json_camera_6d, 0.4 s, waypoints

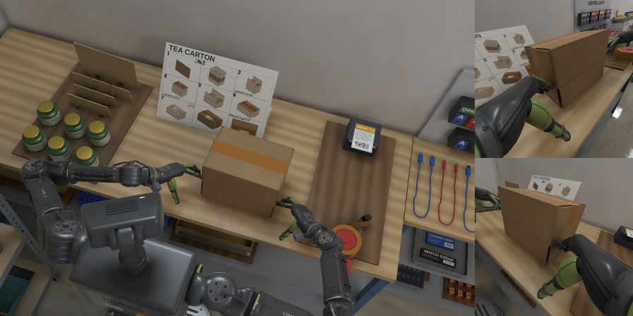R 145 206 1635, -58 27 77, -3 -95 31, 96, tips 15 -12 123, 19 103 125, 4 106 125, -12 107 122, -28 105 102. L -166 102 1670, 45 61 65, -64 73 -23, 96, tips 15 12 123, 19 -105 124, 4 -106 125, -13 -107 122, -28 -105 102. Base. Camera 1582, 7 -52 -85
{"right": {"position": [0.145, 0.206, 1.635], "rotation": [-0.814, -0.157, -0.560, -0.033, -0.949, 0.314], "gripper": 0.096, "thumb": [0.015, -0.012, 0.123], "index": [0.019, 0.103, 0.125], "middle": [0.004, 0.106, 0.125], "ring": [-0.012, 0.107, 0.122], "little": [-0.028, 0.105, 0.102]}, "left": {"position": [-0.166, 0.102, 1.670], "rotation": [0.617, 0.315, -0.721, -0.645, 0.728, -0.234], "gripper": 0.096, "thumb": [0.015, 0.012, 0.123], "index": [0.019, -0.105, 0.124], "middle": [0.004, -0.106, 0.125], "ring": [-0.013, -0.107, 0.122], "little": [-0.028, -0.105, 0.102]}, "base": [0.000, 0.000, 0.000]}

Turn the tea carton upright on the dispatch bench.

{"right": {"position": [0.139, 0.170, 1.594], "rotation": [-0.812, -0.147, -0.565, -0.047, -0.948, 0.314], "gripper": 0.096, "thumb": [0.015, -0.011, 0.123], "index": [0.026, 0.109, 0.123], "middle": [0.004, 0.106, 0.125], "ring": [-0.012, 0.107, 0.122], "little": [-0.028, 0.105, 0.102]}, "left": {"position": [-0.169, 0.066, 1.625], "rotation": [0.608, 0.322, -0.726, -0.657, 0.718, -0.231], "gripper": 0.096, "thumb": [0.015, 0.012, 0.123], "index": [0.026, -0.109, 0.123], "middle": [0.004, -0.106, 0.125], "ring": [-0.013, -0.107, 0.122], "little": [-0.028, -0.105, 0.102]}, "base": [0.000, 0.000, 0.000]}
